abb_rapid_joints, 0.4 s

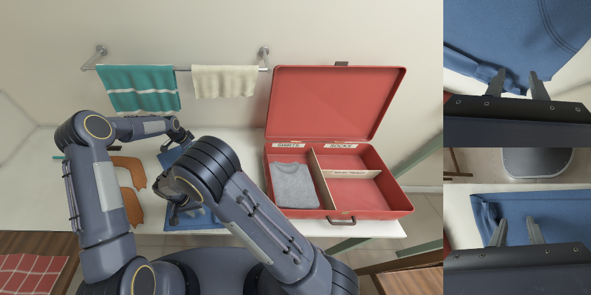R joints -60 72 -13 89 -10 55 59, 319 96 48, -6 -35 -94, -6 94 -34, 33. L joints 10 58 14 75 -21 37 -45, 621 137 77, 20 -32 -92, 82 57 -2, 42. Torso joints 546. Base. Head 0 50. Camera 50 2 776, 64 0 -77, 0 -100 0
T_ROB_R: MoveAbsJ [-60.2,72.1,-12.9,89.0,-10.1,54.8,58.5], vmax, fine, tool0;
T_ROB_R: g_MoveTo 33.3;
T_ROB_L: MoveAbsJ [10.3,58.1,14.4,75.5,-20.9,36.9,-45.3], vmax, fine, tool0;
T_ROB_L: g_MoveTo 42.2;
Set_torso [546.3];
Set_base [0.0,0.0,0.0];
Set_head [0.0,50.1];

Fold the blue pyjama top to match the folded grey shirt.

T_ROB_R: MoveAbsJ [-58.5,70.2,-9.4,87.7,-7.2,53.2,57.3], vmax, fine, tool0;
T_ROB_R: g_MoveTo 34.3;
T_ROB_L: MoveAbsJ [7.5,54.0,5.3,78.7,-19.8,34.1,-30.6], vmax, fine, tool0;
Set_base [0.1,0.0,0.0];
Set_head [-0.2,50.0];
